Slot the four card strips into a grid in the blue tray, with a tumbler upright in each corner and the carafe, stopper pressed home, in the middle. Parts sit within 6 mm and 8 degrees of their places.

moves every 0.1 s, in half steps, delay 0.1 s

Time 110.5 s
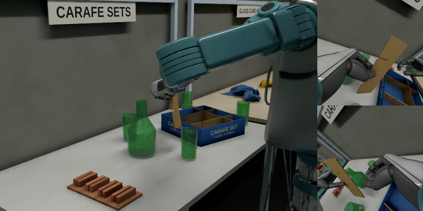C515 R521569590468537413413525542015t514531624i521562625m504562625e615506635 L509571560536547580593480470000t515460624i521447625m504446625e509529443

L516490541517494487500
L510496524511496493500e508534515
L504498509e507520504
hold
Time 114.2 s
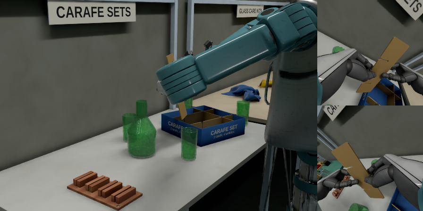C515 R517568582467540414414525544000t516540623i523551625m505553625e614512635 L513568569536533587592475471001t515462625i521447627m504445625e510538450

Lt500502499i500495499m500497500
Lt500505499i500489499m500495500
Lt500505500i500490499
Lt500503500i500495499
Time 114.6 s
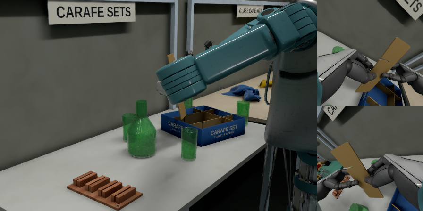C515 R517568582467540414414524544000t516540623i523551625m505553625e614512635 L513569569536533587592475471009t515466624i521441625m504441625e510538450

Lt500500501
R502494508502500500500 L496496491i500502500
R510482522 L489488474e507492471
R516476531509494502500t504526488 L478484452e512482450
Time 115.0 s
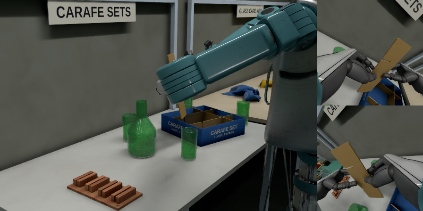C515 R518567583468541415414524544000t516540623i523551625m505553625e615511635 L512568568536533587592475471013t515467625i521439625m504440625e510538449

R519484534520486505500 L463484435
R517494529529480507500 L445492427
R516504523531480507500 L432502426
R515508519531480509500 L427512429
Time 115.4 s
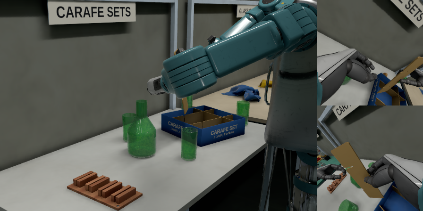C515 R522565590475554420408513537000t516540623i523551625m505553625e614497634 L501566552536533587592475471013t515467625i521439626m504440625e515529433

R515510517531478509500 L424516432
R515510517533478508500 L424518432
R514512515532480506500 L424516432
R516512515531480507500 L424516432
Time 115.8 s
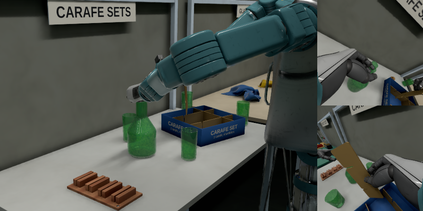C515 R526568595483571431403499524000t516540623i523551625m505553625e614493632 L485569538536532587592475471013t515467625i521439626m504440625e517521428

R516510515531478509500 L423516430
R516512515531478509500 L431528437
R514512513531480509500 L447548451
R513514511531480509500 L466556469
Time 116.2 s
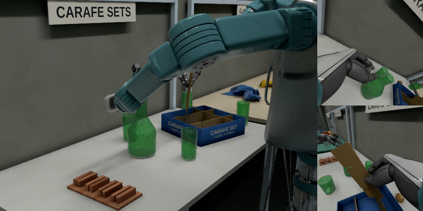C515 R529571598487582445401490509000t516540623i523551625m505553625e615491632 L472574525536532587592475471013t515467625i521439626m504440625e516516428

R513516511531480507500 L485550487
R513516509531480507500 L497534497
R510516508531478509500
R510518506531478509500
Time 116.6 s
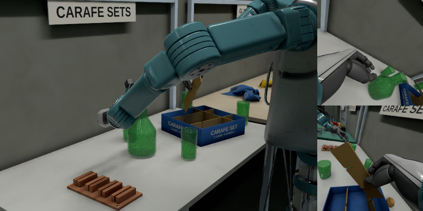C515 R532575601488593465402483488000t516540623i523551625m505553625e615490632 L469583522536532587592475471013t515467625i521439626m504440625e514520431

R509520504531480509500
R507522504531480509500
R507522504533480508500
R506522501532480506500
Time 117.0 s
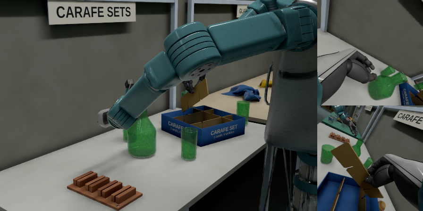C515 R533579603486598483406482472000t516540623i523551625m505553625e615491633 L469583523536533587592475471013t515467625i521439626m504440625e514520431

R506524499531480507500
R504526499531480509500
R504526499531478509500
R503526497529480509500t505526487i496482491
